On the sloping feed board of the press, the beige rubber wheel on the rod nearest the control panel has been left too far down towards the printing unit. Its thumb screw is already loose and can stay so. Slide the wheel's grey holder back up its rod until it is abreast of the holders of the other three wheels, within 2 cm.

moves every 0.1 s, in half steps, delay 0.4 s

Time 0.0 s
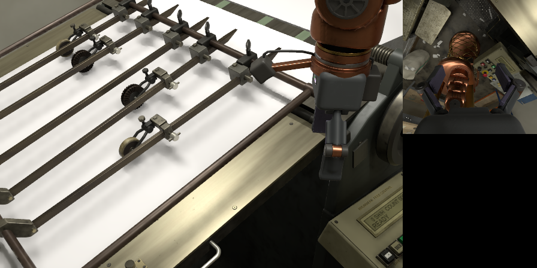C533 R539594382500600500510500600096e592536359

hold
R491500508502502501500
R480500520504506501487
R460504538508514503500
R439506557511520505481
R426506570514524508500
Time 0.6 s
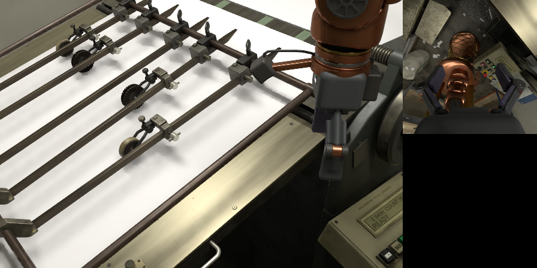C533 R539594382500600500510500600096e592536359

R420510575516524509486
R420514575517526510500
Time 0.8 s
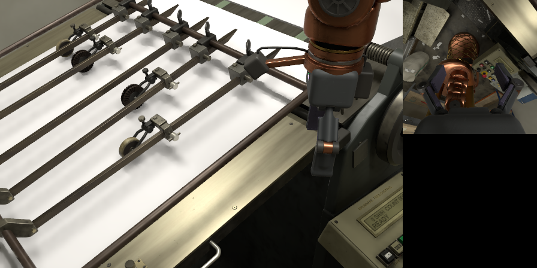C533 R537594385500600502513498599090e590536360

R417516576517526510484
R418520574517526510500
